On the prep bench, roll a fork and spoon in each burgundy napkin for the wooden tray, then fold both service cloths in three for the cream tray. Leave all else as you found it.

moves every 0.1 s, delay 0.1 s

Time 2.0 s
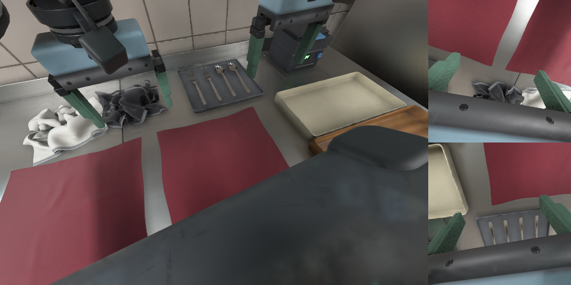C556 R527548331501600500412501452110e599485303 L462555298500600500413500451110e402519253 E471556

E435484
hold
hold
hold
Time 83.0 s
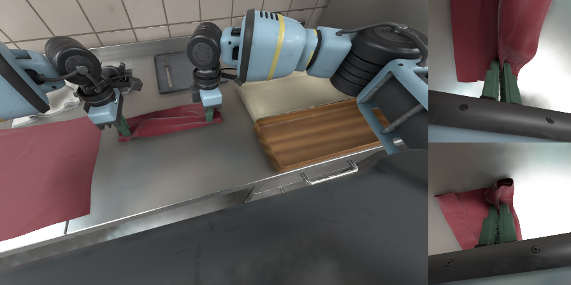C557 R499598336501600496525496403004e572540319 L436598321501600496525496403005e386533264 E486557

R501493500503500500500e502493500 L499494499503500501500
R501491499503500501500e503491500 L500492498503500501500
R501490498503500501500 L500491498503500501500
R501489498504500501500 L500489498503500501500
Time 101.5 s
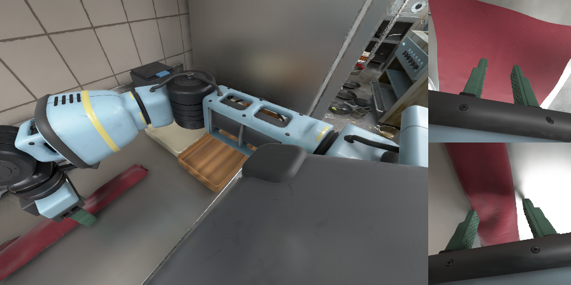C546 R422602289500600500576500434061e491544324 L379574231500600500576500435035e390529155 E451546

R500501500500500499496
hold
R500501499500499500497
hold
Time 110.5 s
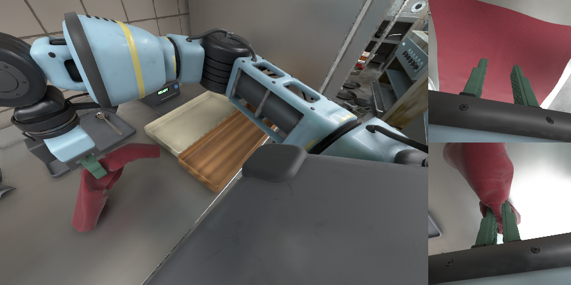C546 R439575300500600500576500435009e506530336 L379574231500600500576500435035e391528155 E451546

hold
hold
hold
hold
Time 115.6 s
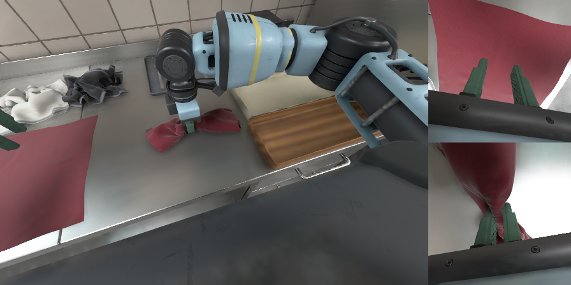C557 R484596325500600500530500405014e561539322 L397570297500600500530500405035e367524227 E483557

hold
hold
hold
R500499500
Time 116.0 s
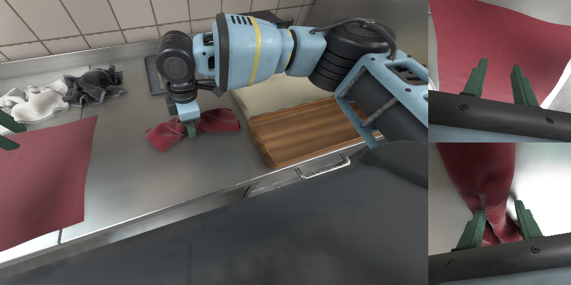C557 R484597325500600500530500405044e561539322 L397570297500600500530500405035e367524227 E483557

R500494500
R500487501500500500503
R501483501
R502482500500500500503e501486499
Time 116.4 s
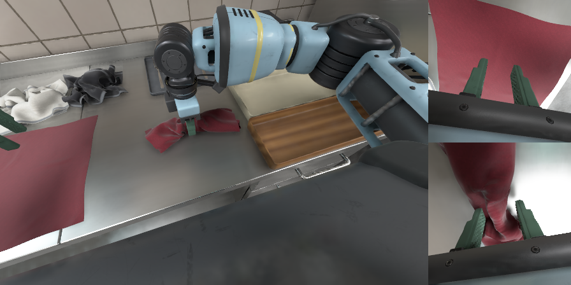C557 R484593325500600500530500405047e561538322 L397570297500600500530500405035e367524227 E483557

R502482500e502486499
R503482501500500500503e501491500
R505485502e504494500
R508486503501500500503
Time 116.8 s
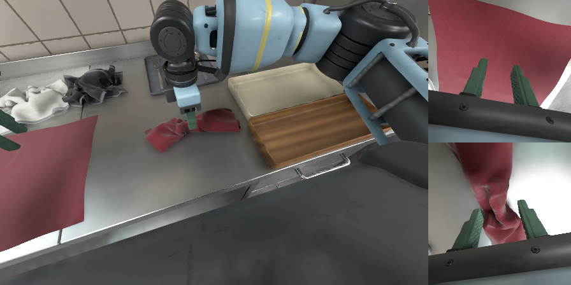C557 R486585325500600499530499405052e562533322 L397570297500600500530500405035e367524226 E483557

R515488505
R524492507500500500503
R530493509
R532495510
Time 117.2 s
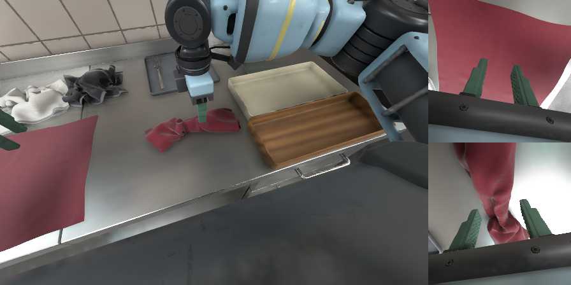C557 R494581328500600500531500405058e569531322 L397570297500600500530500405035e367524227 E483557

R530496509
R525498508
R515499505e514496497
R505500501500500499503e503496499 L500500500
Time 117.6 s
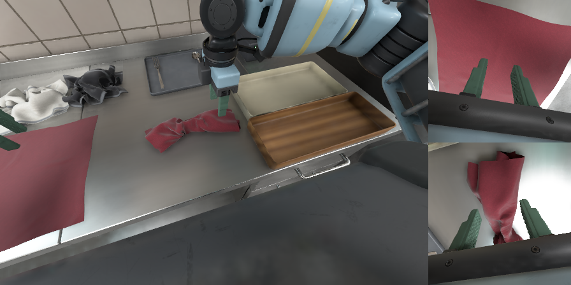C557 R506579332499600500531500405058e581532320 L397570297500600500530500405035e367525227 E483557

R500500500
hold
hold
hold
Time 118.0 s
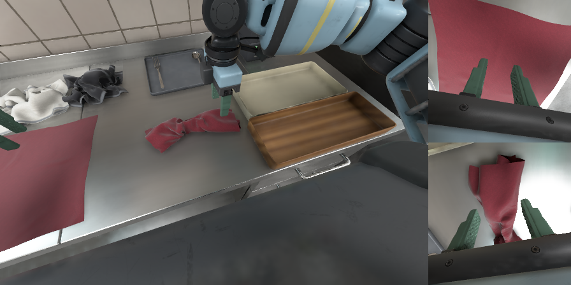C557 R506579332500600500531500405061e582531320 L397570297500600500530500405035e367524226 E483557

hold
hold
hold
hold
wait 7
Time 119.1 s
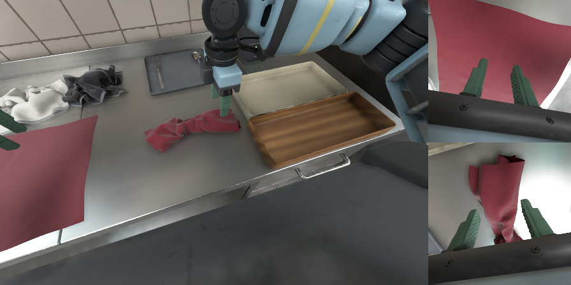C557 R506579332500600500531500405061e582531320 L397570297500600500530500405035e367524227 E483557

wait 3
R501501499500501500500 L512501503500499500503
R502501499 L524502506500498500507
R503502499500501500500 L532502508500497500500
R503503498500502500500 L536502508500496500504
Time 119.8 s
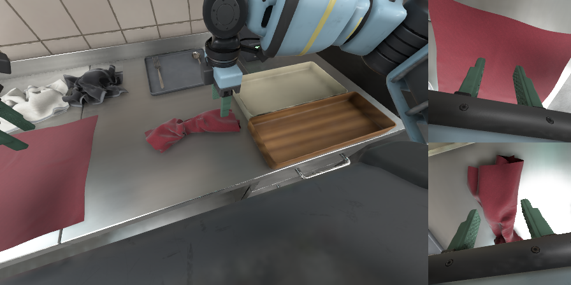C557 R507579331500600500530500405061e582531320 L403571299500600500532500405042e369524230 E483557

R503503498500502500500 L538504508500496500500
R503503498500502500500 L539505509500496499505
R503503497500502500500 L540505509500496499500e515494525
R503503497500502500500 L539505509500496500505e517492525
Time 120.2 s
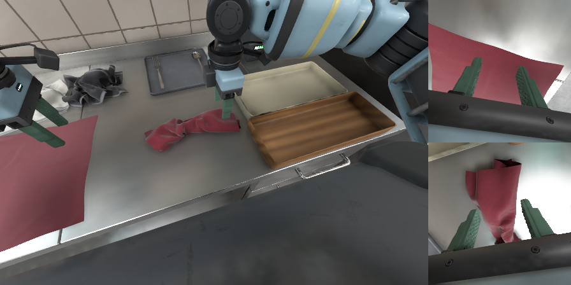C557 R508581330500600500527500404061e584531320 L419572302500600500537500407051e373523240 E483557

R504503498500502500500 L537505508501495500500
R504504497500502500500 L535507507500495500504
R504503497500503500500 L532507506500495500500
R504503497 L529508506500495499500
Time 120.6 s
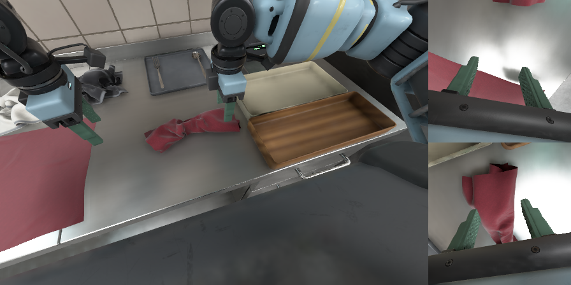C557 R510582329500600500524500403061e585532319 L436575306500600500544500410060e381520251 E483557

R504503497500502500500 L526508505500496499500
R503504497500502500500 L524508504500496500500
R503504498500502500500 L521509503500496500500
R504503498499502500500 L518509503500496500503
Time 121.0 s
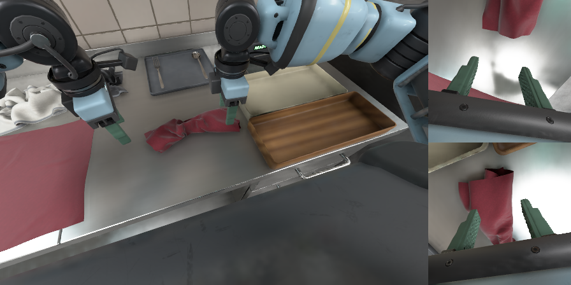C557 R511583328500600500520500402061e587533319 L448578308500600500550500414060e388521259 E483557

R503503497499502500500 L515509502501496500500
R502502497500502500500 L512508501501496500500
R502502498 L509507501500497499500
R502502499500501500500 L507506501500498499500
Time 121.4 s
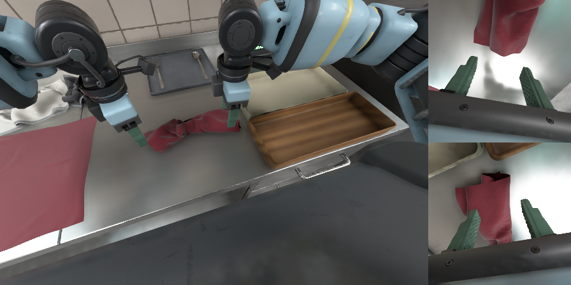C557 R513585327500600500517500401061e589534319 L455582309499600500556501417063e392522263 E483557

L504504500500499500500e503498502
L501501500
hold
hold
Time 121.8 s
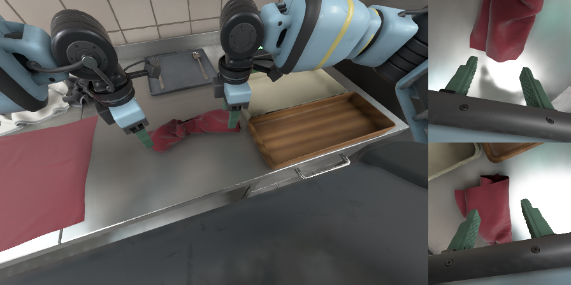C557 R513585327500600500516500401061e589534318 L456584309500600500557500418063e393523264 E483557

R502502500500501500500 L503502500500499500503
R504504501 L506504500500499500507
R506507501500502500500 L508507500
R505508501 L508508500500499500504
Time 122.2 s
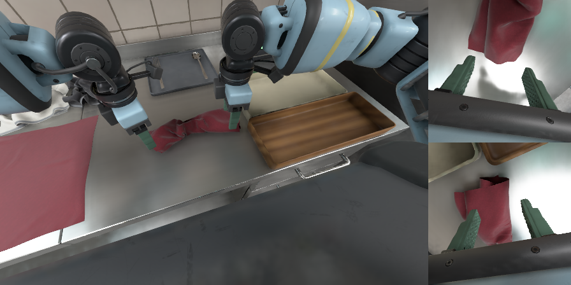C557 R514587327500600500515500401061e590535318 L458585309500600500558500419070e394523265 E483557

R504510501500501500500 L506510500
R503511501500501500500 L503512501
R502512501 L502513501
R501512501 L501513500
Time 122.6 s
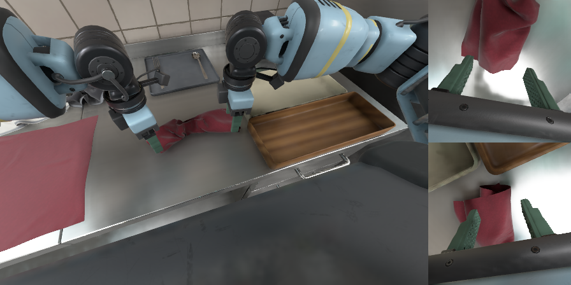C557 R516591327500600500513500401061e592537318 L460590309500600500559500419074e396525267 E483557

R500513500 L500514500
R500512500 L500514500
R500510500 L500512500
R500509500 L500510500
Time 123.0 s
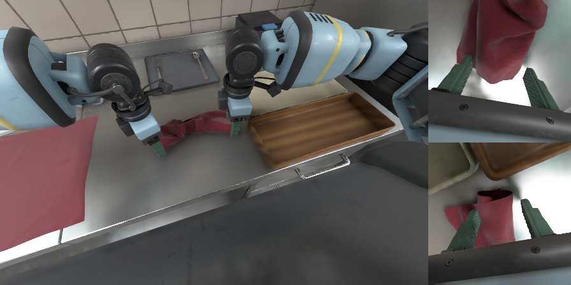C557 R516596327500600500513500401061e592540318 L461596309500600500559500419074e396528268 E483557

L500506500
R500502500
L500501500
hold
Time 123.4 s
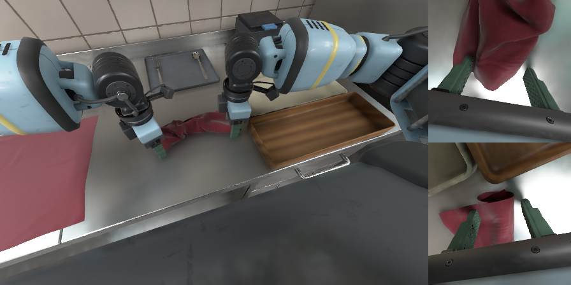C557 R516599327500600500513500401061e592541318 L461598309500600500559500419074e396530268 E483557

R500501500500501500495 L500501500500500500495
hold
R500501500499500500497 L500501500499500500495
hold
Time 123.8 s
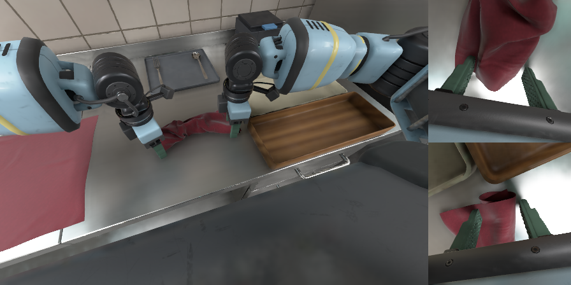C557 R516599327500600501512501401056e592541318 L461598309500600501559501419069e396530268 E483557

hold
R500501499500500500495 L500501500500500500495
hold
R501501499500500500496 L500501500500500499495
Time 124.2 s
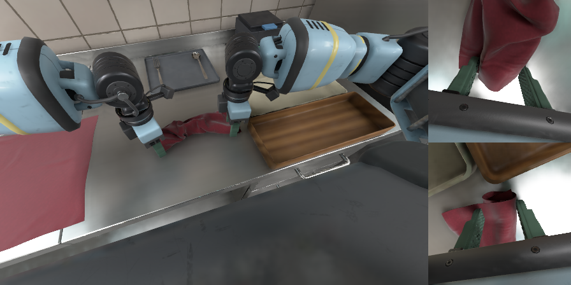C557 R516599327500600500513500401048e592541318 L461598309500600500559501419059e396530268 E483557

hold
L500501500499500500497
R500501500499500500500
hold
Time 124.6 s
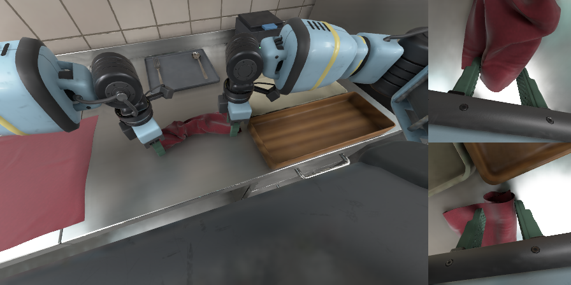C557 R516599327500600501513501401044e593541318 L461598309500600500559500419051e396530268 E483557

hold
R500501500500500500495 L500501500500500500495
R500501499
R500501499499500500496 L500501500500500500496
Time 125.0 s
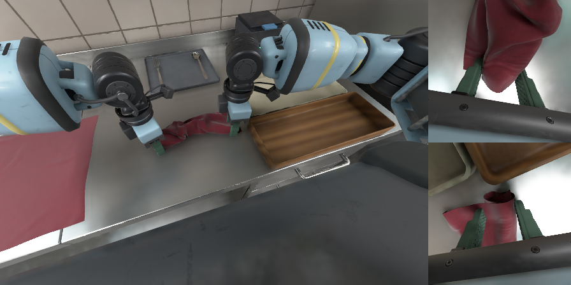C557 R516599327500600500513500401039e593541318 L461598309500600500559500419047e396530268 E483557

hold
hold
hold
hold
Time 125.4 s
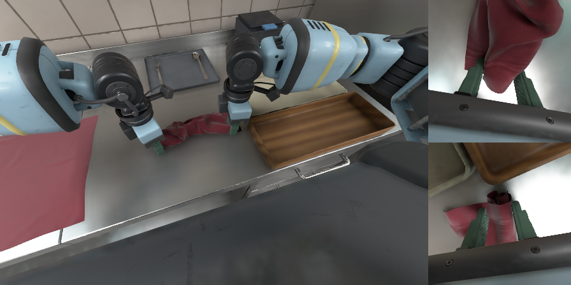C557 R516599327500600500513500401035e593541318 L461598309500600501559501419043e396530268 E483557

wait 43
R500501499500500500495 L500501500499500500495
Re501496500
R501501499500500500496 L500501499500500500495
hold
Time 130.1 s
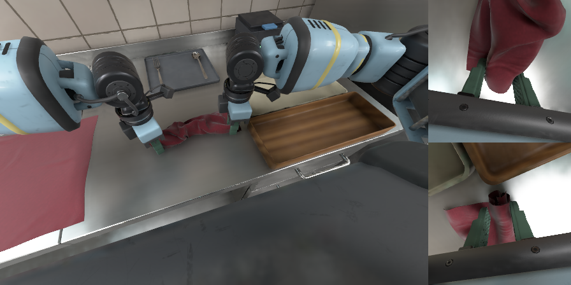C557 R516598327500600500513500401027e593540318 L461598309500600500559500419033e396530268 E483557

L500501500499500500497
hold
hold
hold
R500501500500500500495 L500501500500500500495
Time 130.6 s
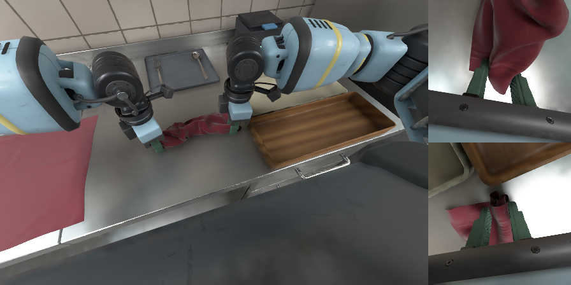C557 R517598327500600500513500401027e593540318 L461598309500600500559500419030e396530268 E483557

R500501499
R500501499499500499496 L500501500500500500495
hold
R500501500500500500500 L500501500500500500497
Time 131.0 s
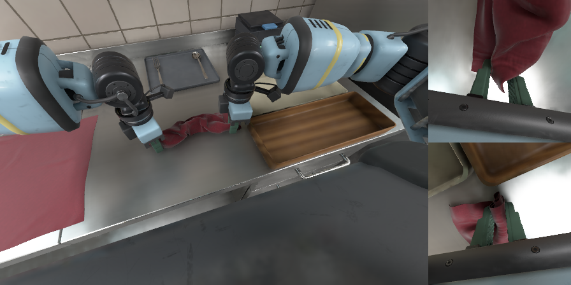C557 R517598326500600501512501401018e593540318 L461598309500600500559500419024e396530268 E483557

hold
hold
hold
hold
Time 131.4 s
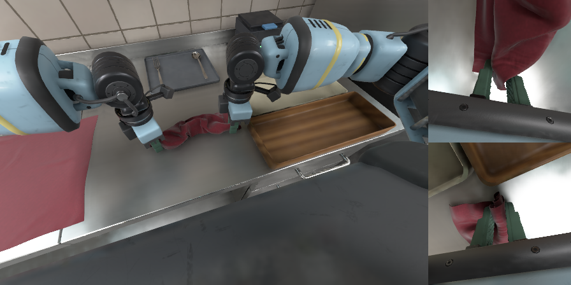C557 R517598326500600500512500401018e593540318 L460598309500600500559501419020e396530268 E483557

R500500500 L500500500
R500500500500500500495 L500500500500500500495
hold
R500501500 L500501500500500500497
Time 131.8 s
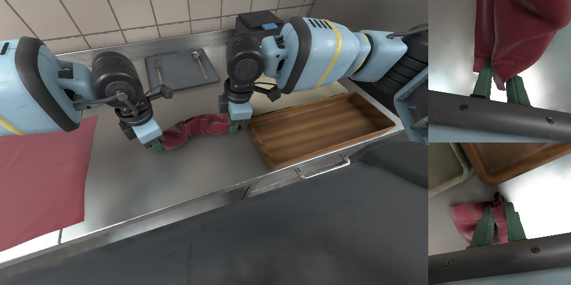C557 R517598326500600500512500401016e593540318 L460598309500600500559501419015e396530268 E483557

R500502500500500500496
L500501500500500500497
R500501500500500500497
L500501500500500500497
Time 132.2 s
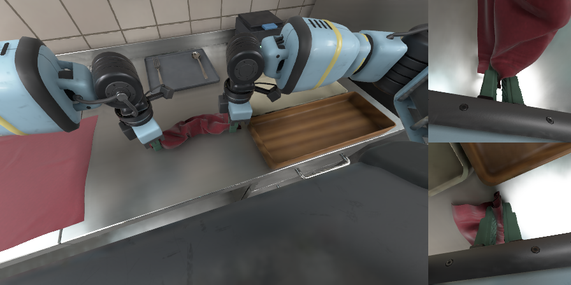C557 R517598326500600501512501401012e593540318 L460598309500600501559501419008e396530268 E483557

hold
L500501501500500500505
R500501500500500500497 L500501501500500500497
L500501500499500500497
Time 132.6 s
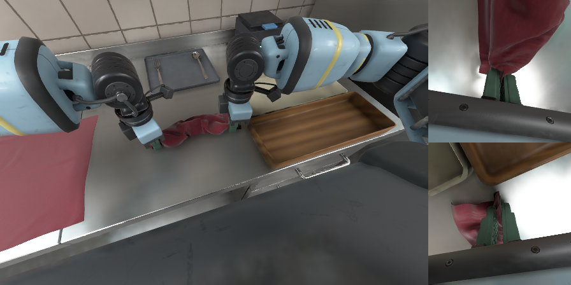C557 R517598326500600501512501401009e593540318 L460598309500600501559501419006e396530268 E483557

hold
L500501500500500500500
hold
L500501500500500500505
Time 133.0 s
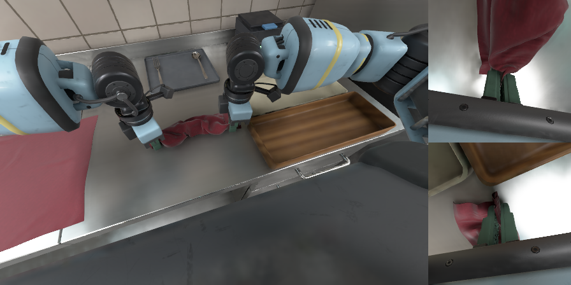C557 R517598326500600501512501401006e593540318 L460598309500600500559500419002e396530268 E483557

hold
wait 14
R500500501 L499500500500501500500
R500499501499499500500 L499499500500502500500
R499498500499498500500 L498498500500503500500
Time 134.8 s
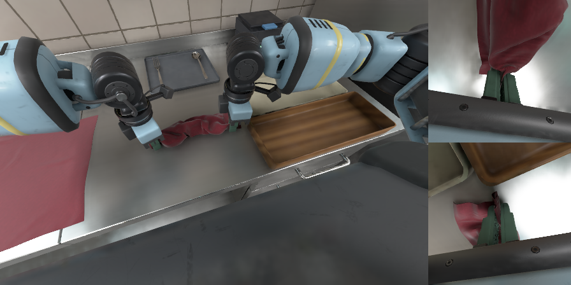C557 R517598326500600501512501401006e593540318 L460598309500600501559501419002e396530268 E483557

R499498500500497500500 L497497500500503500500
R499498500 L496498500500503500500
R498499500500498500500 L496499499499504500500
R498499501500498500500 L495500499499504500500
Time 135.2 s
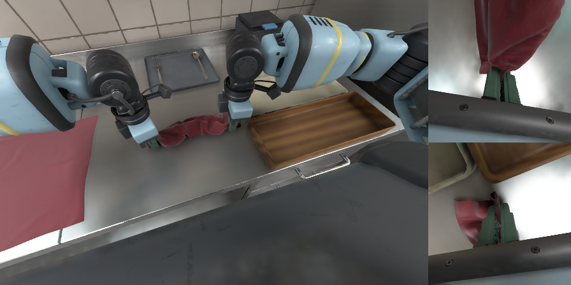C557 R516597326500600500516500401006e593539318 L459597309500600500554500416002e395530267 E483557

R497500501500498500500 L494500500500504500500
R496500501500498500500 L493500500500504500500
R496500501500498500500 L491500500500504500500
R495500502500498500500 L490500500500504500500
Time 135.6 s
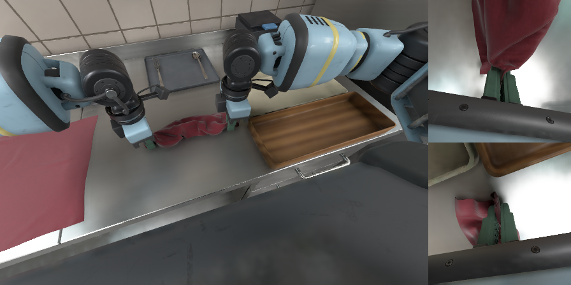C557 R515597327500600500519500402006e591539318 L456597309500600500549500413002e393530266 E483557

R494500502500497500500 L490500500500504500500
R493500502500497500500 L489500500500504500500
R492500502500498500500 L487500501500504500500
R492500503500498500500 L487500501500504500500
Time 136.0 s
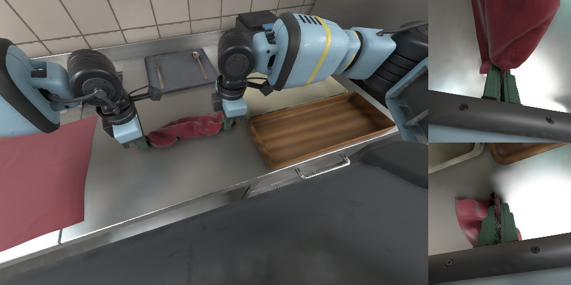C557 R512597328500600500523500403006e589539319 L451597309500600500543500410002e390530263 E483557

R492500503500498500500 L486500501500504500500
R491500503500498500500 L486500501500504500500
R490500503500498500500 L486500501500504500500
R490500503500498500500 L486500501500504500500
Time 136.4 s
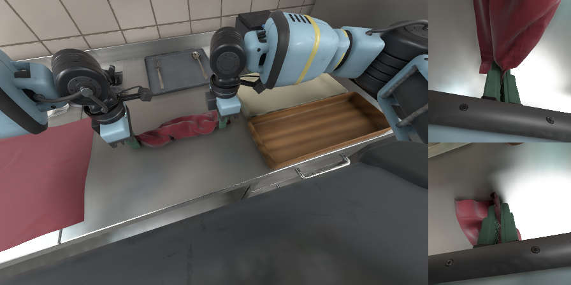C557 R508597329500600500526500403006e585540320 L445597309500600500538500407002e387531260 E483557

R491500503500498500500 L486500501500504500500
R492500503500498500500 L486500501500503501500
R492500503500498500500 L487500501500503501500
R492500502 L489500501500502500500
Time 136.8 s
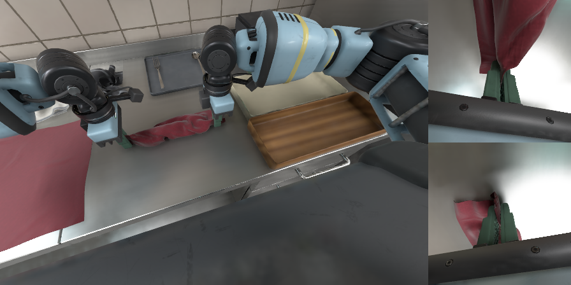C557 R504597330500600499529499404006e581540321 L439597310500600500533500405002e384531257 E483557

R494500502501499500500 L491500501500502500500
R497500501 L494500500
hold
hold
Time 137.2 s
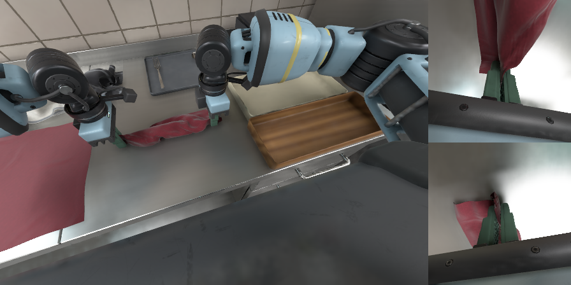C557 R502597331500600500530500405006e578540321 L436597310500600500530500405002e382532255 E483557

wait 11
R500500501 L499500500
hold
R501500500 L498499500
R502499500 L498499499e499495498
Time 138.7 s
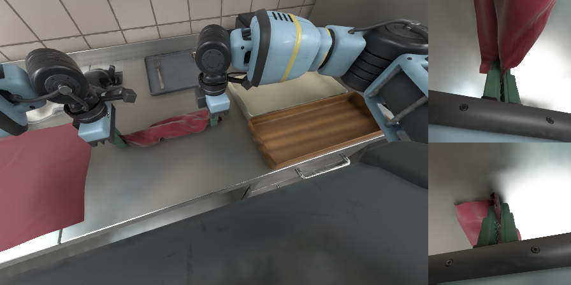C557 R502597331500600500530500405006e578540321 L436597310500600500530500405002e382532255 E483557

R502499501 L498499499
R502499501 L498499500
R502500501499500500505 L497500499
R502499500 L498499499
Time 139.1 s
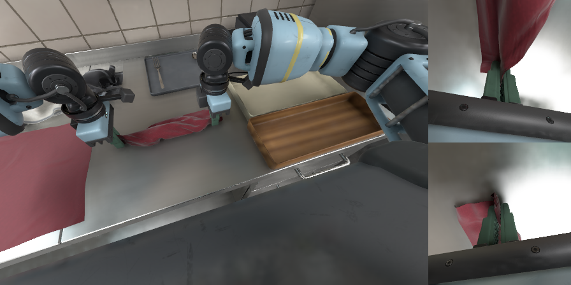C557 R503597332500600500530500405006e579540321 L435597310500600500530500405002e382531255 E483557

R502499500500500500500 L498499499
R502499501 L498499499
hold
R501499501 L499499500
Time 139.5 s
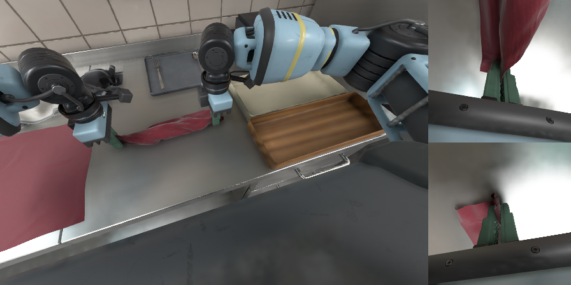C557 R504596332500600500530500405006e579540321 L434596309500600500530500405002e381530254 E483557

hold
L499500500
hold
hold
hold
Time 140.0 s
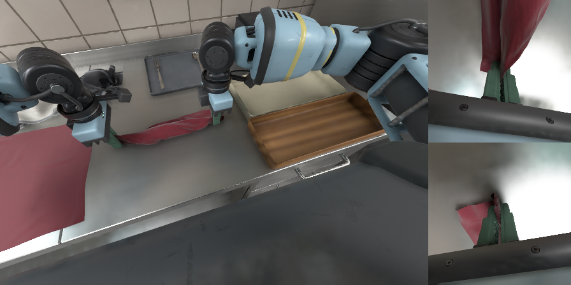C557 R504596332500600500530500405006e580540321 L433596309500600500530500405002e381530254 E483557

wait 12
R501501499500500500490 L501500499500500500490
R501501498 L501501497
R501501497 L501501496
R501502497 L501502495
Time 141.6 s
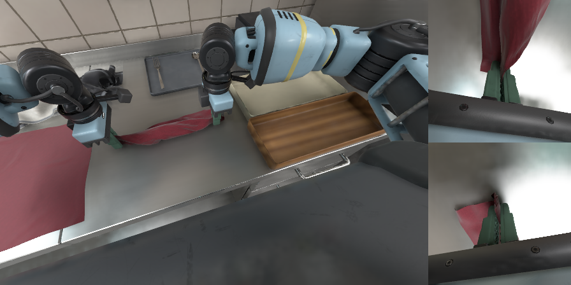C557 R504596332500600500530500405005e580540321 L434596309500600500530500405002e381530253 E483557

R501502497 L502502494
R501502497 L502502495
R501502497 L501501496
R501501497500500500521 L501501496500500500524
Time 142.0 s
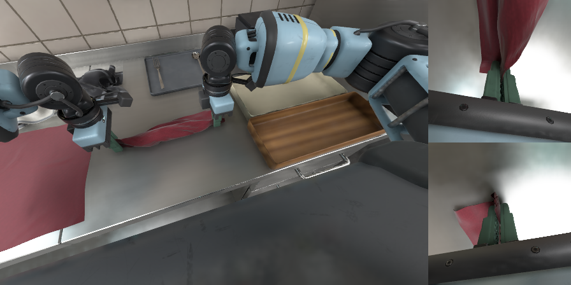C557 R504597330500600500530500405005e580540321 L434597307500600500530500405002e380531253 E483557

hold
hold
hold
hold
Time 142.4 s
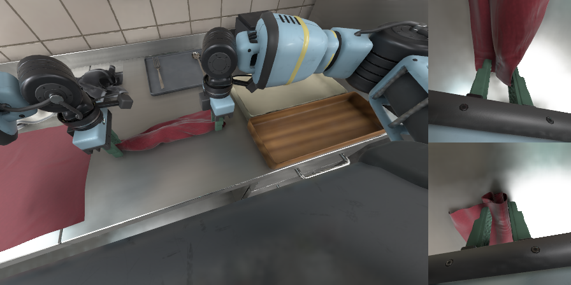C557 R505597329500600500530500405026e581540321 L435597306500600500530500405026e380531252 E483557

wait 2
R500498500 L500498500
R500495500 L500495500
R500493500 L500493500
R500493500e500493500 L500492500
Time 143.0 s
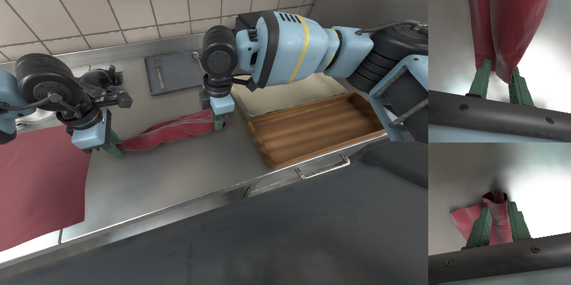C557 R505597329500600500530500405026e581540321 L435597306500600500530500405026e380530252 E483557

R500492500 L500492500
R500491500500500500503 L500492500500500500503
R500491500 L500491500
R500491500 L500491500
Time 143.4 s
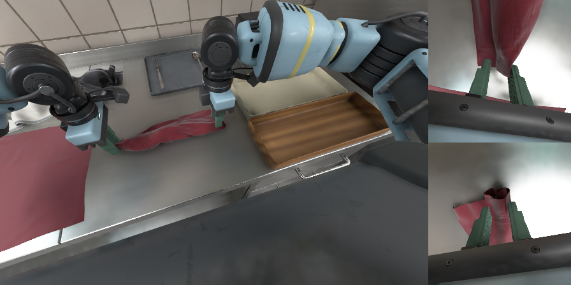C557 R505593329500600500530500405026e581537321 L435593305500600500530500405026e380529252 E483557

R500491500 L500491500
R500492500 L500491500
R500492500 L500492500
R500493500 L500493500
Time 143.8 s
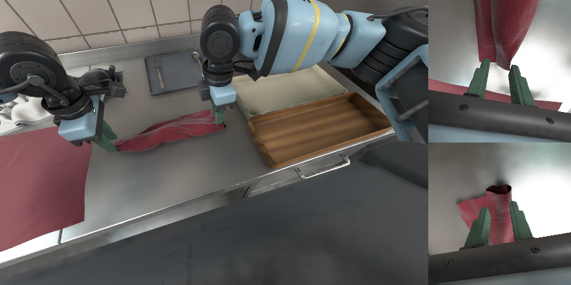C557 R505589329500600500530500405029e581535321 L435589305500600500530500405029e380527251 E483557

R500494500500502500500 L500494500500502500500
R500495500500504500500 L500495500500505500500
R500496500500510500500 L499496501500510500500
R500497501500515500500 L499497501500515500500
